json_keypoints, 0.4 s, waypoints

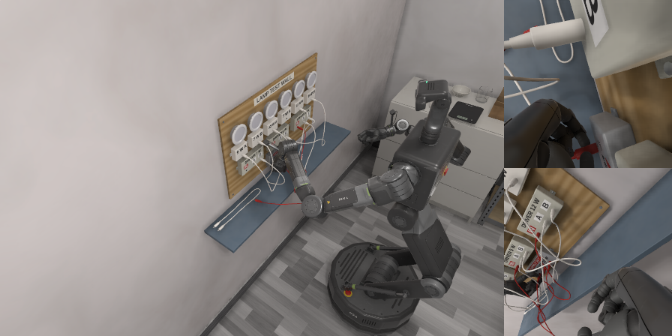R 311 -207 1011, 8 100 -6, 94 -9 -33, 9, tips 18 30 107, 18 64 108, 7 44 74, -10 40 66, -22 39 60. L 607 161 976, 48 -67 -56, 0 -64 77, 0, tips 16 -39 105, 18 -59 109, 6 -45 63, -10 -43 55, -22 -42 50. Base. Camera -168 1221 2149, 49 -55 -68, -77 -63 -5
{"right": {"points": [302.1, -326.7, 1017.9, 297.3, -205.9, 1015.5, 324.9, -208.6, 1005.8], "thumb": [17.8, 29.5, 106.7], "index": [17.6, 64.0, 108.0], "middle": [6.5, 43.9, 74.4], "ring": [-10.0, 40.1, 65.9], "little": [-21.6, 38.7, 59.9]}, "left": {"points": [549.8, 242.1, 1044.0, 607.0, 154.7, 984.1, 607.1, 167.6, 968.8], "thumb": [15.8, -38.7, 105.4], "index": [18.1, -58.8, 108.6], "middle": [6.3, -45.4, 62.7], "ring": [-10.0, -43.3, 55.3], "little": [-22.4, -42.0, 50.3]}, "base": [0.0, 0.0, 0.000]}

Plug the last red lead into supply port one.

{"right": {"points": [302.6, -326.5, 1018.1, 297.8, -205.7, 1015.5, 326.1, -208.6, 1005.4], "thumb": [18.2, 29.4, 107.2], "index": [17.0, 64.0, 107.8], "middle": [6.5, 44.0, 74.6], "ring": [-10.0, 40.1, 65.8], "little": [-21.1, 39.2, 59.5]}, "left": {"points": [554.4, 242.2, 1046.3, 611.9, 154.7, 986.9, 612.1, 167.5, 971.6], "thumb": [21.1, -57.5, 93.4], "index": [23.2, -37.7, 93.9], "middle": [6.3, -45.3, 62.3], "ring": [-10.2, -43.2, 55.5], "little": [-21.6, -41.5, 52.0]}, "base": [0.0, -0.5, 0.000]}
